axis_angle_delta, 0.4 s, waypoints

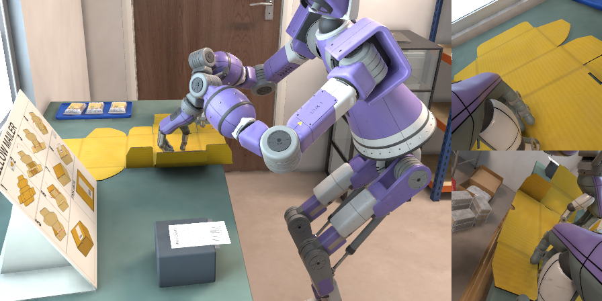R 453 -136 828, 1 6 -100, 18 98 6, 29, tips 16 16 107, 16 77 107, 6 44 75, -10 40 66. L 553 43 838, -12 -17 -98, -99 1 12, 18, tips 15 -29 125, 21 -63 125, 4 -61 123, -12 -62 120. Base. Camera 613 1393 1480, -14 -89 -44, -99 14 2

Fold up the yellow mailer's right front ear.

right position: 0.0 0.3 -0.8; rotation: -0.13 0.99 0.04 0.1; gripper: 3.0; thumb: 0.0 0.0 -0.1; index: 0.0 0.0 0.1; middle: 0.0 0.0 0.0; ring: 0.0 0.0 -0.1
left position: -0.3 0.0 -1.5; rotation: -0.14 0.99 0.02 1.3; gripper: 2.3; thumb: 0.0 0.0 0.0; index: 0.0 -0.2 0.1; middle: 0.0 -0.8 0.5; ring: -0.1 -0.7 0.3
